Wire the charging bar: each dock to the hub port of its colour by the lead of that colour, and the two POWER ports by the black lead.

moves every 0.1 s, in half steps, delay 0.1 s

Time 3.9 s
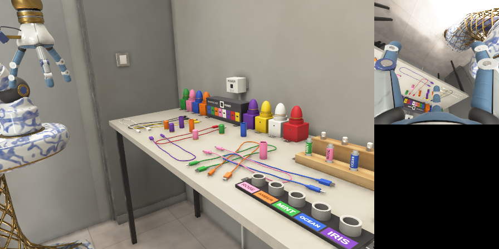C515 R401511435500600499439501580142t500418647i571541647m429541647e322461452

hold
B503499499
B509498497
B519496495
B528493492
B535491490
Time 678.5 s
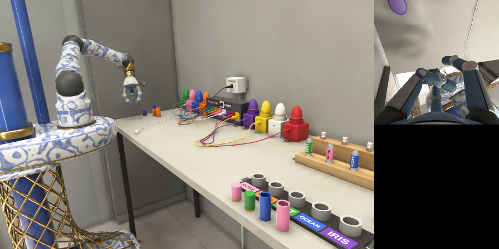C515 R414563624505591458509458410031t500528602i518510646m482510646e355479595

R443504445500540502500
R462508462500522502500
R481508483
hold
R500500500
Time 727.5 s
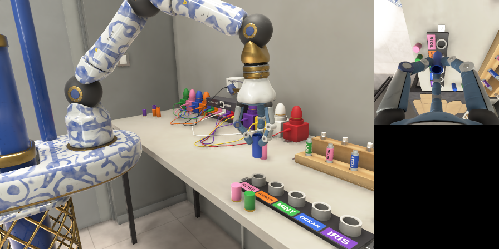C515 R540554412500600499600500502019t500484647i515509647m484509648e475463448

R510496619e487486559
R510496617
R510496615
R510496617
R510498617
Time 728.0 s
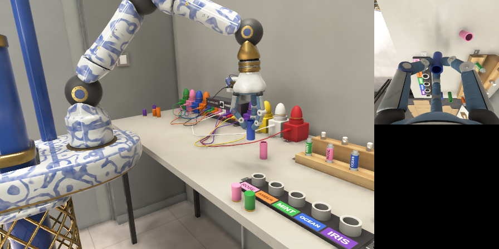C515 R543552446500600499600500502019t500484647i515509647m484509648e471459465

R510498617
R510498617
R510498619
R512498619
R512500619
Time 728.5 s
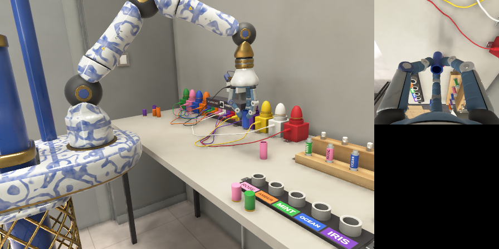C515 R546552477499600499600501502019t500484647i515509647m484509648e470460477

R510500619
R510500617502500498500
R508504617
R510508615
R511516613
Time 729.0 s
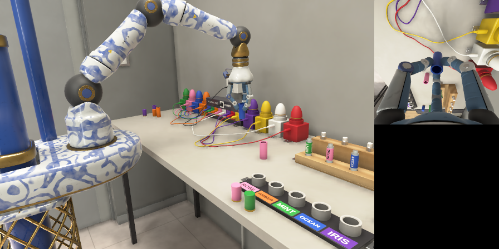C515 R548553508500600499600500501019t500484647i515509647m484509648e473468490

R509538597
R504558574
R502560540
R501546512
R500524500
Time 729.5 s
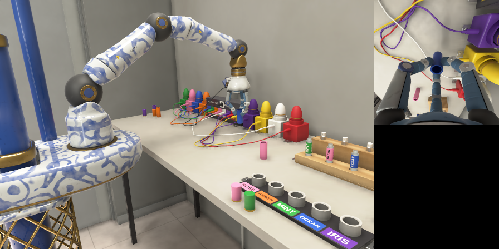C515 R550565524500600500600500501019t500484647i515509647m484509648e477478498

hold
hold
hold
R502508496
R502518494
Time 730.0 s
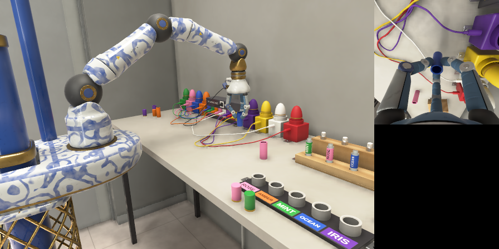C515 R550567524500600500600500501019t500484647i515509647m484509648e477478498

R500526494
R500530496
R500532498
R500530498
R500526498
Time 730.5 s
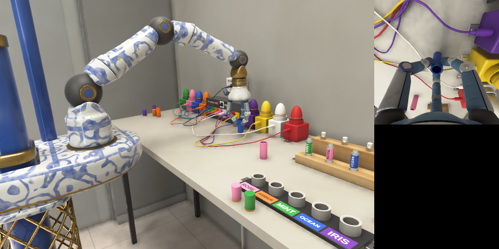C515 R550575523500600500600500501019t500484647i515509647m484509648e479481498

R500522500
R500514500
R500508500
R500508498t500501500i497498500m503499499
Ri495497500m504498498
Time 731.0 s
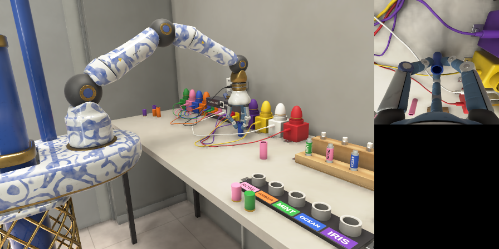C515 R550577523500600500600500501019t500484647i516509647m484509647e480482499

Rt500502499i493495500m506497497
Rt500504498i489494498m509495496
Rt500491499i504502500m495503499
Rt500481498i511507498m488507499
Rt500484496m490507497
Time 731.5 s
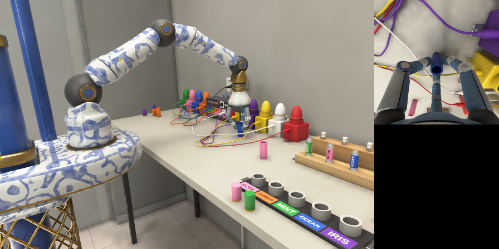C515 R550578523500600500600500501030t500475647i519510648m481511646e480482499

Rt500481499i512508498m485509500
Rt500493501i509505499m491505501
Rt500499502i505503500m495503502
Rt500504501i502501500
Rt500504500
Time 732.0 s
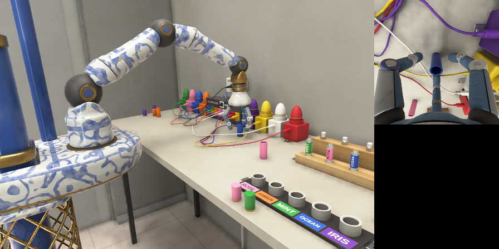C515 R550578523500600500600500501058t500462646i531518647m468518647e480482499

Rt500502500
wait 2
R500472500
R498444494
R494426462
R490426423
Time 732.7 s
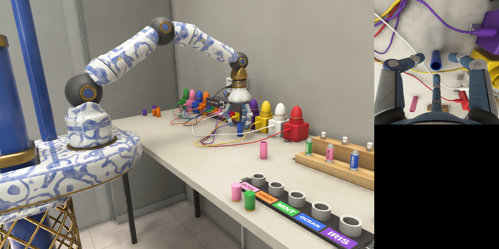C515 R550571521500600500600500501056t500464646i531518647m469518647e477477496

R485444393e474440455
R482468375
R482486369
R482492365
R480494367
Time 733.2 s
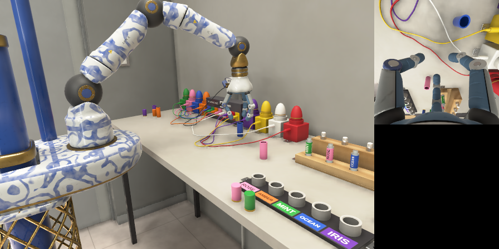C515 R546561491500600501600500502056t500464646i531518647m469518647e472463482

R480496369
R480500369
R480502369
R480502369
R482502369498502500500
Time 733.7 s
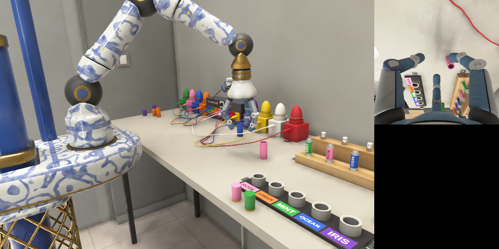C515 R541560460500600501600500502056t500464646i531518647m469518647e470459470

R482504369
R480504369
R480504369
R480506369
R480508369
